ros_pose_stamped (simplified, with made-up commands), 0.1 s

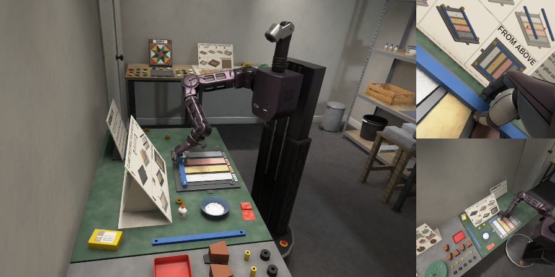R 502 -97 38, 3 0 -100, 93 -38 3, 17, tips 13 23 105, 19 52 106, 5 53 105, -8 36 47, -18 35 42. Base. Camera 1052 884 765, -52 -72 -46, -83 55 7
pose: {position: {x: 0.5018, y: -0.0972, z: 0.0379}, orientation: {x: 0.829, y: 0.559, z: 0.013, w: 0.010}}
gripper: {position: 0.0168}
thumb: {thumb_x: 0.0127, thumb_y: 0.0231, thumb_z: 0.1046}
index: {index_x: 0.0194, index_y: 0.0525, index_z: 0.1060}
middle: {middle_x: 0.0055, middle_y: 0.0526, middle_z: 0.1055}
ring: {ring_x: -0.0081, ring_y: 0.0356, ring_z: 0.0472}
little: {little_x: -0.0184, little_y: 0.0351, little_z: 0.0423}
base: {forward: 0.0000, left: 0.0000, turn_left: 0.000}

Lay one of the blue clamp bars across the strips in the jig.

pose: {position: {x: 0.5017, y: -0.0969, z: 0.0342}, orientation: {x: 0.829, y: 0.559, z: 0.013, w: 0.010}}
gripper: {position: 0.0024}
thumb: {thumb_x: 0.0146, thumb_y: 0.0420, thumb_z: 0.0984}
index: {index_x: 0.0181, index_y: 0.0424, index_z: 0.1022}
middle: {middle_x: 0.0052, middle_y: 0.0441, middle_z: 0.1022}
ring: {ring_x: -0.0082, ring_y: 0.0353, ring_z: 0.0476}
little: {little_x: -0.0182, little_y: 0.0352, little_z: 0.0422}
base: {forward: 0.0001, left: -0.0001, turn_left: 0.000}
